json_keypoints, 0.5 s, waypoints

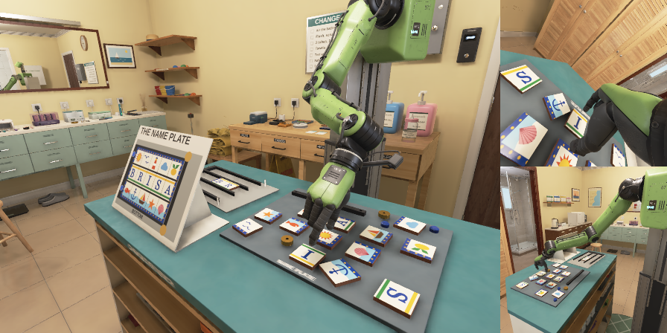R 437 -585 66, -14 -13 -98, 47 -88 5, 42, tips 15 8 124, 16 86 126, 6 43 74, -10 40 66. Base. Camera 821 -883 367, -89 34 -32, 37 93 -3
{"arm": {"points": [453.7, -569.3, 183.9, 422.9, -557.4, 64.5, 451.7, -612.0, 67.6], "thumb": [15.2, 7.8, 124.3], "index": [15.5, 85.9, 125.7], "middle": [6.4, 43.1, 74.0], "ring": [-9.8, 40.4, 65.6]}, "base": [0.0, 0.0, 0.000]}

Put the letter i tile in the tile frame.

{"arm": {"points": [454.4, -567.5, 183.9, 423.6, -555.5, 64.5, 452.5, -610.2, 67.6], "thumb": [15.4, 7.8, 124.7], "index": [15.5, 85.8, 125.7], "middle": [6.4, 43.6, 73.5], "ring": [-9.9, 41.0, 64.9]}, "base": [0.0, 0.0, -0.053]}
